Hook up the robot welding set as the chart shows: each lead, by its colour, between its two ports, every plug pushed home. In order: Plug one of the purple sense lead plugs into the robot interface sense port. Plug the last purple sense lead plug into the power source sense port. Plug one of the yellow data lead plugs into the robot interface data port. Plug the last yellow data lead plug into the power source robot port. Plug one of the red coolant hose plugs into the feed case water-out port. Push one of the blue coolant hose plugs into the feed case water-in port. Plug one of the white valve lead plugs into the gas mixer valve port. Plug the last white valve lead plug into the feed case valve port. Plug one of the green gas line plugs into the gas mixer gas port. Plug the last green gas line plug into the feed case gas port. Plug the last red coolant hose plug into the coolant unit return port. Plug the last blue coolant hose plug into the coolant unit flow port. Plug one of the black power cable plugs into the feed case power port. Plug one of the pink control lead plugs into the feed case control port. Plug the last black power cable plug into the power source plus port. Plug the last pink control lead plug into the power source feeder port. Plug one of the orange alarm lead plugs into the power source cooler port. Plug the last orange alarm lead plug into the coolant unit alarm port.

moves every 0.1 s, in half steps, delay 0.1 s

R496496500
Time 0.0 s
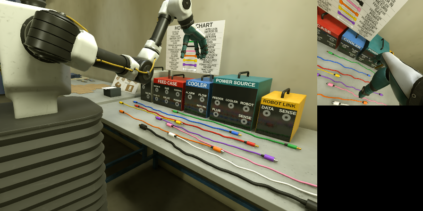C516 R540499469500600500579500561096t515488623i521606624m504606625r487607622l472604602e481514433

Rm500498500
Ri498500500m500481499r500489501l500498501
Ri496500500m500456485r500458494l502476507
Ri495500500m502445462r502437467l506446496
Rm502459456r503449447l507439468
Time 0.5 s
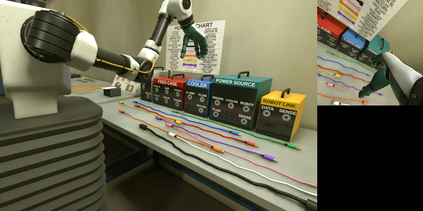C516 R540499469500600500579500561092t515488623i519605624m504584623r487590622l472598605e481514433

Ri498500500m502483469r502477457l505462455
Rl501489465
Rm500499494r500500496l500500486
Rt500501500i500499500m500500496r500501495l500501494
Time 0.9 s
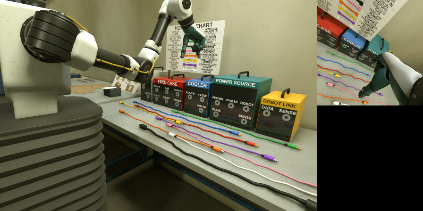C516 R540499469500600500579500561072t515488623i516605624m506544579r490539571l479538566e481514433

R502502502502498498500t500512501i500489501m500500497
R510506503506496497500t500514501i500488501
R526516503513494491500t500515501i500485501
R540526505522490488500t500513500i500486500
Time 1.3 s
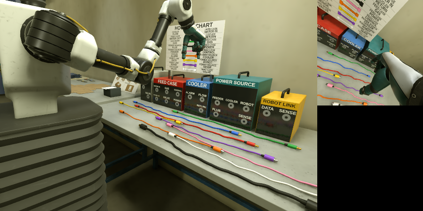C516 R541500469501600502578499562057t515498624i516595625m506544575r490540566l478539560e481515432

R548534504526486485500t500513500i500487500
R550534504530486481500t500513500i500488500
R544528501530486481500t500512500i500488500
R536524498532486482500t500510500i500488500
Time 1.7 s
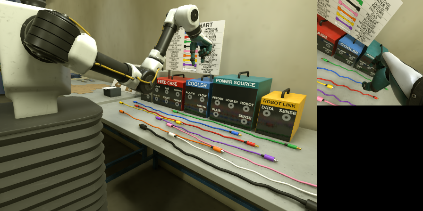C516 R550506471509598518572482566033t515514624i516579625m506544575r490540566l478539560e484524425

R531518496532486482500t500509500i500495500
R525516493533488480500t500504500i500496500
R517510490532488482500t500503500i499497500
R509508489532488482500t500503499i500495499l501500499
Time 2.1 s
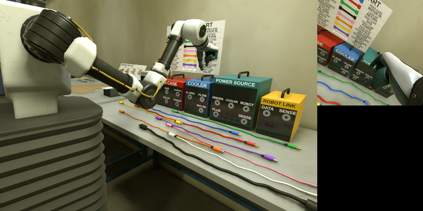C516 R557510471518590539563459566017t515525625i516569625m506544575r490540566l478539560e487536415

R502502484532488482500t501518495i502482495m500500497r500500498l501500498
R496500481532488482500t501507498i501493498m500500499r500500499l500500499
R490494481532488484500t501514496i502487496m500500497r500500497l500500498
R486492480532488486500t499491503i498510503m500500502r500500501l500500501
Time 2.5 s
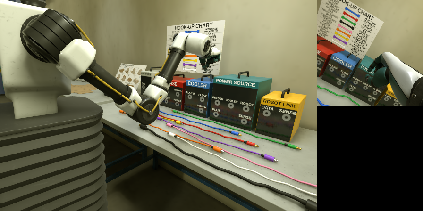C516 R559511469524577558551439560000t516536622i517556622m506544573r490540565l479539559e486546402

R484492482527488489500
R484494486519492492500m500500502
R487494492511494495500
hold
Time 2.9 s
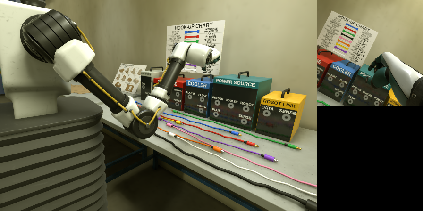C516 R557510466525564573542425551011t515529624i515565625m506544574r490540566l479539559e486553391

Ri500501500
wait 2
R498496500
hold
R496494500
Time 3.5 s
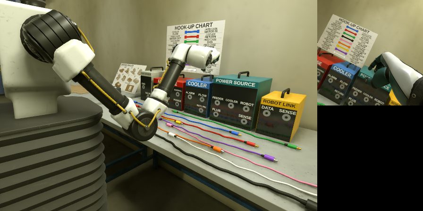C516 R556509465525562574541424550013t515527625i515566625m506544574r490540566l479539560e486554389

hold
hold
hold
R503500494498502500500
R510506483494504499500
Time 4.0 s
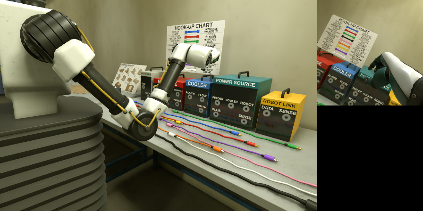C516 R556509465525562574541424550013t515527625i515566625m506544574r490540566l479539560e486553389

R526516467486506500500
R538526450478508501500
R550536435472510501500
R555542428470510500500
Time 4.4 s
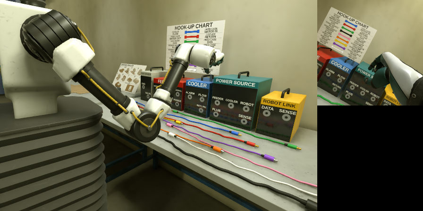C516 R561513459527568568543428555013t515527625i515566625m506544574r490540566l479539560e489552384

R557548426468510500500
R557548426468512502500
R557550426468512502500
R559550426466512502500
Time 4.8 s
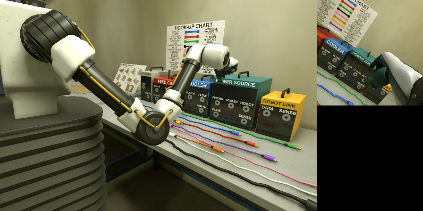C516 R573523445531581551548441565013t515527625i515566625m506544574r490540566l479539560e495549373

R559552426466512500500
R559554428466512500500
R557556430466512500500
R555556430466512500500
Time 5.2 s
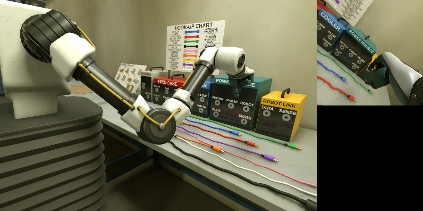C516 R585534430533590529554457573013t515527625i515566625m506544574r490540566l479539560e499546368

R555560430466514500500
R554564432468514500500
R554568434468512500500
R552572438466512502500
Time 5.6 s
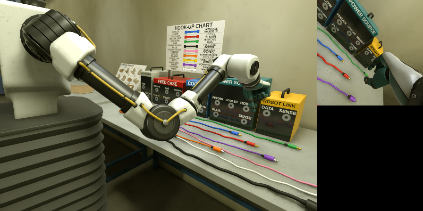C516 R596546415534594506560474576013t515527625i515566625m506544574r490540566l479539560e501543367

R547576443466512500500
R540578450468512500500
R533576462474510499500
R524570471478508499500
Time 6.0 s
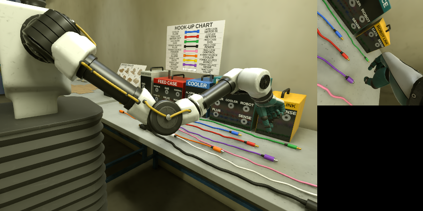C516 R606562403532593483566491575013t515527625i515566625m506544574r490540566l479539560e503540372

R514554484486504498500
R505534493492502499500
R500514498
hold
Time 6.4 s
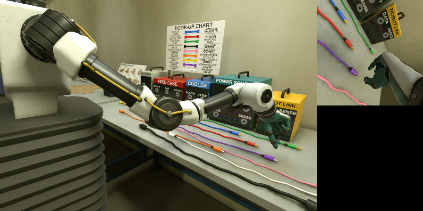C516 R610574398531591472569499573013t515527625i515566625m506544574r490540566l479539560e503539375

hold
hold
R496502504495500495500
R491508505489502489500
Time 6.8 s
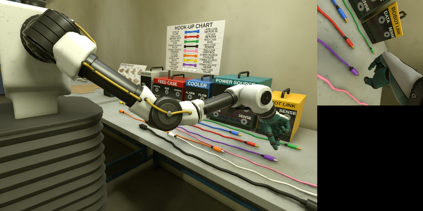C516 R610574398531591471569499573013t515527625i515566625m506544574r490540566l479539560e503539376

R485520510482502482500
R480526514477502475500
R478532518471500472500
R480534518471500470500
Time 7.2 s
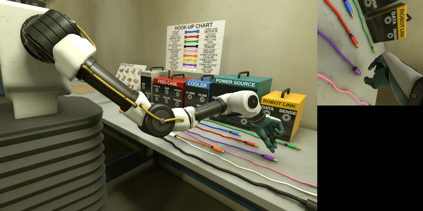C516 R608579399541582460570500572013t515527625i515566625m506544574r490540566l479539560e498545378

R482534514475500475500
R485536510480500480500
R491534507
R494532503495500495500
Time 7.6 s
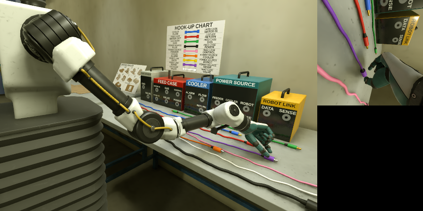C516 R606585401553568449570500572013t515527625i515566625m506544574r490540566l479539560e491552381

R498524502
R498516500
hold
hold
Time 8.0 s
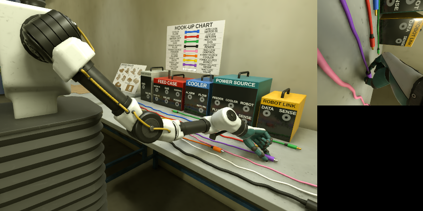C516 R606589402554566448570500572012t514527625i515565625m506544574r490540566l479539560e490552382

Ri500502501
Rt501506500i500497501
hold
R496506498t501506500i501495500
Rt501506500i501493500
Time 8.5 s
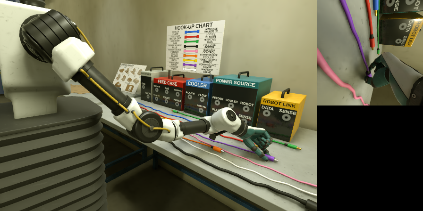C516 R606589402554566448569500572008t514531625i515563626m506544574r490540566l479539560e490552382

Rt501502499i501496499
Rt502515495i503484494m500500498r500500499l500500499
Rt504527488i506472487m500500497r500500497l501500497
Rt505535483i508464480m500500497
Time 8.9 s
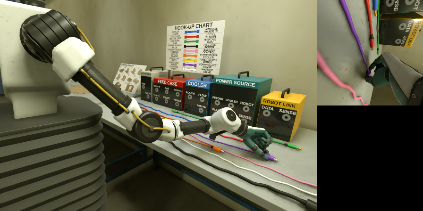C516 R606589402554566448569499572005t515533624i515562626m506544574r490540566l478539559e490552382

Rt504533484i507464481m500500497r500500497l501501497
Rm500500497r500500497l501500498
Rm500500497l500500498
Rm500500497r500500497l500500498
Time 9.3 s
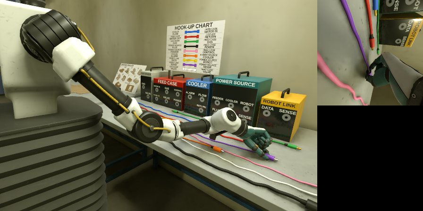C516 R606589402554566448569499572002t515536624i515561626m506544570r490540562l479540556e490552382

hold
Rm500500497r500501497l500501498
R496504496
R499496492m500500497r500501498l500501498
R510488485
R525478477502500502500m500501498r500501499
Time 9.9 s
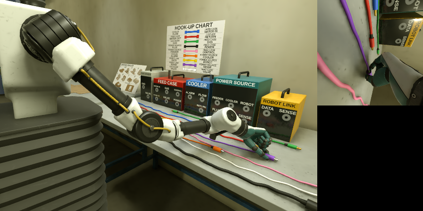C516 R606589402554566448569500572002t515536624i516561626m506544565r490541558l478541552e490552382

R539476474504500502500t504526489i505470486m500501498r500501499l500501499
R543488475t503518493i503478491m500501498r500501498
R535502478502500502500t502514495i502482493r499501499l500501499
R522510484t502516494i503480492r499501499
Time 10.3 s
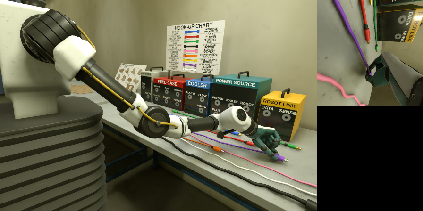C516 R613587397553568449570500572003t515535624i516561626m506545563r490542556l478542551e496546382

R509506491t502515495i503482493
Ri503483494r500501500
Rt502516495
hold
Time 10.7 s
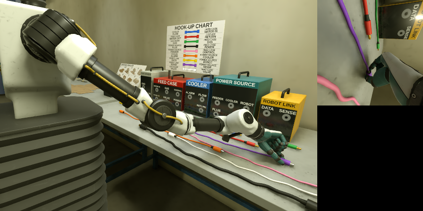C516 R617589395552568449570500572004t515533624i516560625m506546562r490543555l478542551e499542383

hold
Rt501508498i501491498
Rt500500499i499500500
Rt500498500i500502500
Rt500496500i500504500
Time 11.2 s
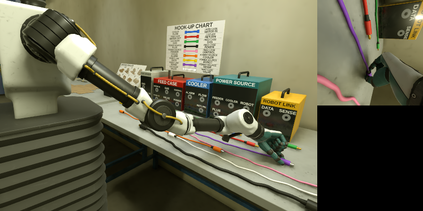C516 R616589395553568449569500572006t515532624i515561626m507546562r490543556l478542551e499542383

Rt500496500i500504500
hold
Ri500503500
hold
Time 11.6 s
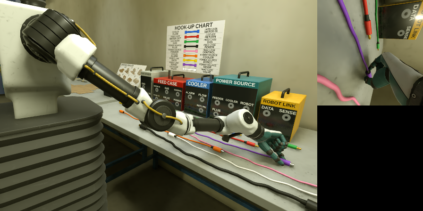C516 R616589395553568449569500572012t515528624i515565626m506546562r490543556l478542551e499542383

R496500500
R496504502498500498500
R496508502t500505500i500495500m500498512r500497510l501497509
hold
Ri501495500
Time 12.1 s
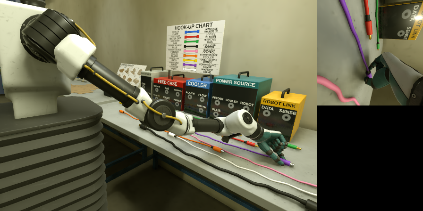C516 R617589395554567449569499572012t514528624i515565625m507544564r490542558l478541552e499542383

Rt501504500i501494500r500500503
Rt501504500i501493499
Rt501500500i501497499
Rt502513496i503485495m500500499r500500499l500500499
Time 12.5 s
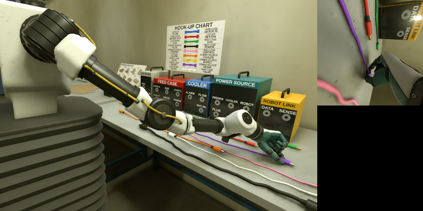C516 R617589396554567449569499572006t514532624i515562626m507543574r490540566l479539559e499542384

Rt503526489i505472487m500500497r500500497l500500497
Rt505534483i508464481l501500497
Rt504532485i507464481m500500497r500500497
Rm500500497r500500497l501501498
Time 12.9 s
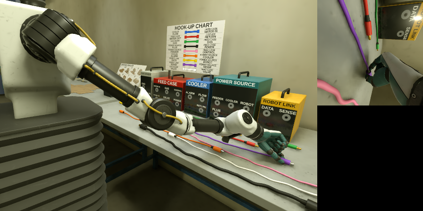C516 R617589396554567449569499572002t515535623i516562626m507544571r490540564l479539557e499542383

Rm500500497l501501498
Rt505531485m500500497r500500497l500500498
Rm500500497r500500497l500500498
hold
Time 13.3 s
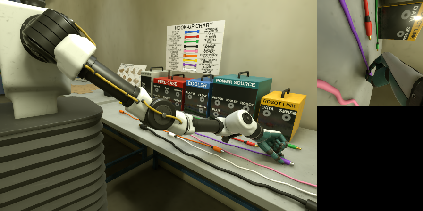C516 R617589396554567449569499572002t514535623i515561626m507544568r490540560l479540554e499542383

R495506495m500500497r500501497l500501498
R495500495
R493494495
R492492497500502504500m500501498r500501499l500501499
R494490499502500504500
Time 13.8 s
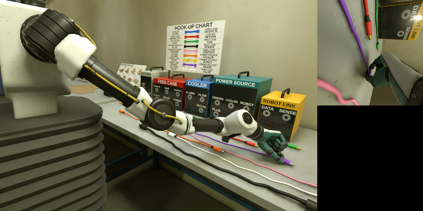C516 R617589396554567449569499572002t515535623i515561626m507544564r490541557l478541552e499542383

R496492502t504525489i506470486r500501499l500501499
R496496502502500500500t503517494i504478491m500501498l500501499
R496500500t502513496i503482494m500500499r499501499
hold
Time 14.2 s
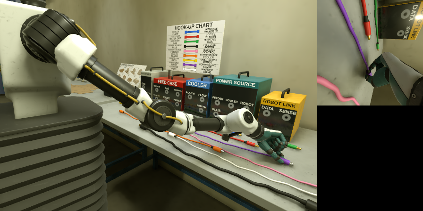C516 R616589396552569450570500572003t515535624i516561626m507545562r490542556l478542551e499543383

Rt502518493i503478491r500501500
R496498500t502517494i503480493r500501500
Ri503481493
Rt501511497i501487496
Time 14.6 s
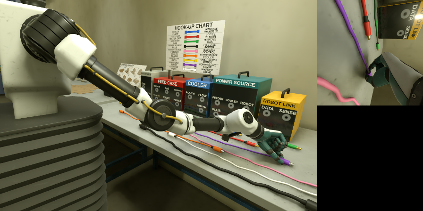C516 R616589396552569450570499572004t515534624i516561626m507545562r490543556l478543551e499542383

Rt500502499i500498499
Rt500498500i500502500r500499500
Rt500497500i500504500
Rt500493500i500508500m500500502r500499501l500499501
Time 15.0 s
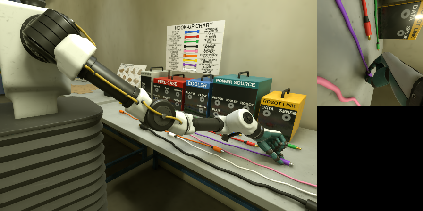C516 R616589396552569450570500572007t515532624i515561626m507545562r490543556l478543551e499543383

Rt500492500i500509500m500500504r500499502l500499502
Rt500494500i500509500m500497506r500499506l500499504
Rt501498500i500507500m499498508r500499504l501498506
R498494500m499499507l501499503
